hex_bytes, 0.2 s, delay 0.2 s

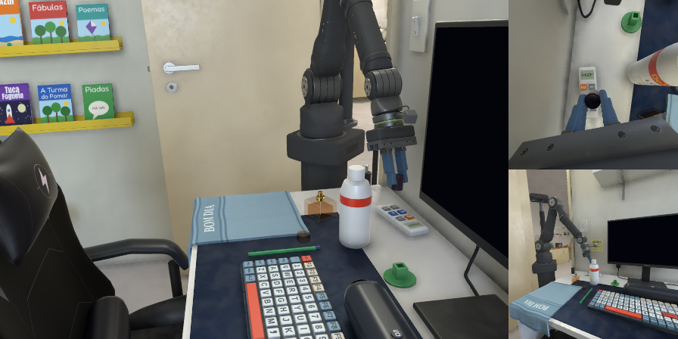R 317 348 870, 9 93 -36, -89 -8 -44, 25. Camera 464, -2 33 94, 100 5 0

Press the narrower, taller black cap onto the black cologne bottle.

6156F57188D37C06ADFFE
